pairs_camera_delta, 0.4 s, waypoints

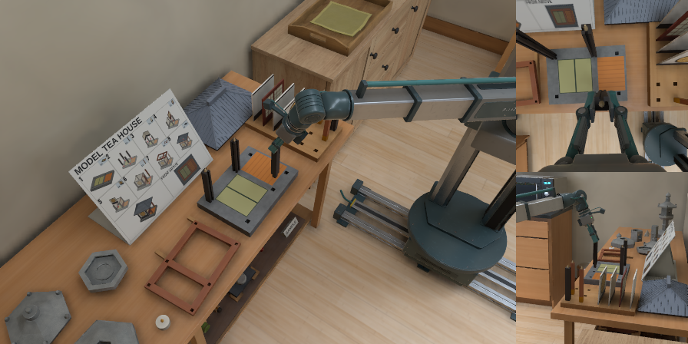R 55 -82 1301, -34 38 86, 57 -65 51, 19. Base. Camera 1182, 0 -63 -78

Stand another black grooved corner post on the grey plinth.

position x=-80 y=+110 z=-84 rotation rx=-0.2 ry=-0.5 rz=-0.7 grip=-19
